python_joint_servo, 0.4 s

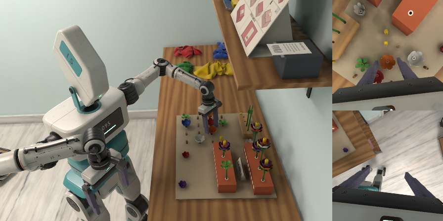R joints -31 137 57 105 132 -92 51, 384 -217 341, 0 0 -100, 0 -100 0, 128. L joints 104 100 -113 103 87 -74 -8, 349 546 56, 14 -2 -99, -19 -98 0, 68. Torso joints 389. Base. Camera 945 -559 1164, -50 61 -61, 80 59 -8
right.servo_j([-0.537, 2.398, 0.997, 1.832, 2.299, -1.611, 0.885])
right.gripper.move(0.128)
left.servo_j([1.814, 1.746, -1.971, 1.790, 1.511, -1.286, -0.134])
left.gripper.move(0.068)
torso.move(0.389)
base.move(0.000, 0.000, 0.000)

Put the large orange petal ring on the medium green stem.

left.servo_j([1.816, 1.748, -1.964, 1.793, 1.512, -1.295, -0.134])
left.gripper.move(0.053)
